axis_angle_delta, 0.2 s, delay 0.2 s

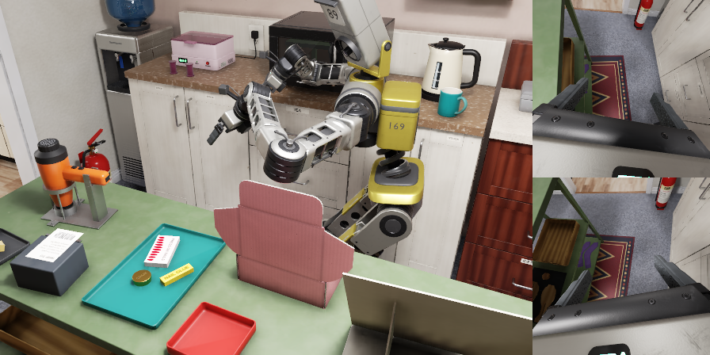R 431 -118 162, 65 11 -75, 17 -98 0, 110. L 430 195 161, 59 -28 -76, -43 -90 0, 110. Base. Camera -83 1431 770, 26 -83 -50, -96 -29 -2

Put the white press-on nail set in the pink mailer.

right position: 0.1 0.0 -0.1; rotation: -0.03 1.00 0.01 0.1
left position: 0.1 0.0 -0.1; rotation: 0.02 1.00 -0.08 0.1
base: -2.2 0.0 0.0
